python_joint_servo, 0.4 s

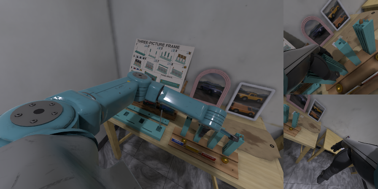R joints 63 90 -46 139 69 -73 53, 396 -334 283, 0 0 -100, 100 0 0, 96, tips 15 -12 123, 21 106 124, 4 106 125. L joints 80 27 -93 95 36 -83 95, 557 130 110, 0 1 -100, -94 -35 0, 49, tips 15 -15 124, 21 -79 126, 4 -79 125. Torso joints 319. Base. Head 51 39. Camera 118 66 606, 49 60 -63, 77 -64 0
right.servo_j([1.096, 1.565, -0.808, 2.430, 1.197, -1.272, 0.919])
right.gripper.move(0.096)
right.move_thumb(0.015, -0.012, 0.123)
right.move_index(0.021, 0.106, 0.124)
right.move_middle(0.004, 0.106, 0.125)
left.servo_j([1.392, 0.472, -1.617, 1.652, 0.636, -1.450, 1.661])
left.gripper.move(0.049)
left.move_thumb(0.015, -0.015, 0.124)
left.move_index(0.021, -0.079, 0.126)
left.move_middle(0.004, -0.079, 0.125)
torso.move(0.319)
base.move(0.000, 0.000, 0.000)
head.move(0.883, 0.688)

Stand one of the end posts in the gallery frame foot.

left.servo_j([1.392, 0.473, -1.616, 1.653, 0.636, -1.449, 1.660])
left.gripper.move(0.019)
left.move_thumb(0.018, -0.039, 0.121)
left.move_index(0.023, -0.066, 0.124)
left.move_middle(0.004, -0.066, 0.121)
